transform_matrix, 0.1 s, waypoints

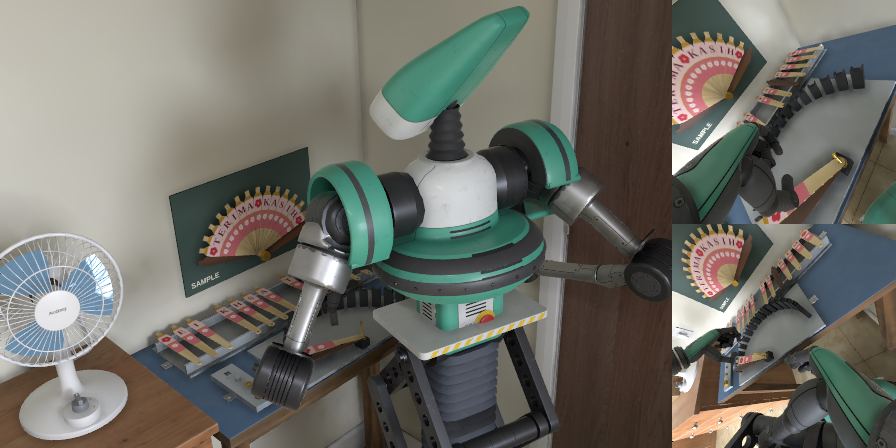R 180 -85 108, -17 96 -23, 85 2 -52, 96, tips 15 -12 123, 21 106 124, 4 106 125, -13 107 122, -28 104 102. L 313 123 81, -1 -1 -100, -98 20 1, 18, tips 17 -24 107, 17 -70 108, 7 -43 74, -9 -41 66, -21 -39 59. Base. Camera -1054 721 1015, 82 -38 -42, -44 -90 -6
right matrix: 0.498 0.851 -0.167 0.180 0.285 0.021 0.958 -0.085 0.819 -0.525 -0.232 0.108; gripper: 0.096; thumb: 0.015 -0.012 0.123; index: 0.021 0.106 0.124; middle: 0.004 0.106 0.125; ring: -0.013 0.107 0.122; little: -0.028 0.104 0.102
left matrix: -0.199 -0.980 -0.010 0.313 -0.980 0.199 -0.006 0.123 0.008 0.009 -1.000 0.081; gripper: 0.018; thumb: 0.017 -0.024 0.107; index: 0.017 -0.070 0.108; middle: 0.007 -0.043 0.074; ring: -0.009 -0.041 0.066; little: -0.021 -0.039 0.059
base: 0.000 0.000 0.000

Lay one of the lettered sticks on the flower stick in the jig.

right matrix: 0.498 0.851 -0.169 0.180 0.287 0.022 0.958 -0.085 0.818 -0.525 -0.234 0.108
left matrix: -0.349 -0.937 -0.008 0.343 -0.937 0.350 -0.012 0.117 0.014 0.003 -1.000 0.078; gripper: 0.017
